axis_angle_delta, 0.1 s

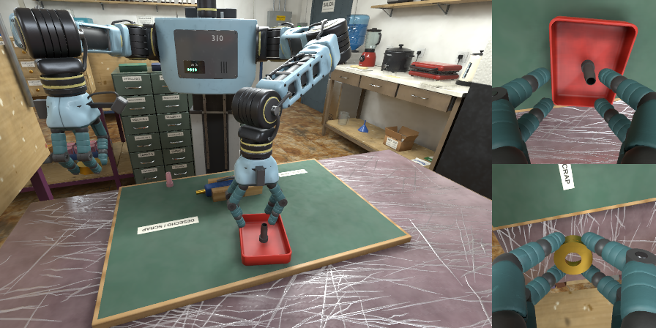R 568 -182 203, 0 -1 -100, 99 12 0, 15, tips 19 -16 130, 19 15 130, -19 14 130, -19 -16 130. L 585 139 94, 9 1 -100, -13 99 0, 47, tips 18 32 131, 19 -31 131, -19 -31 131, -19 31 131. Base. Camera 1004 107 435, -88 2 -47, 2 100 1

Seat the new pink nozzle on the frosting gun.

right position: 0.0 0.0 0.0; gripper: 0.0; thumb: -0.2 2.1 -0.9; index: 0.3 -3.7 -2.6; middle: 0.4 -3.3 -2.0; ring: 0.3 3.8 -2.7
left position: -4.3 -4.8 1.0; rotation: -0.02 0.05 -1.00 9.5; gripper: 4.8; thumb: 0.0 0.0 0.0; index: 0.0 0.0 0.0; middle: 0.0 -0.1 0.0; ring: 0.0 0.1 0.0
base: 0.0 0.0 0.0
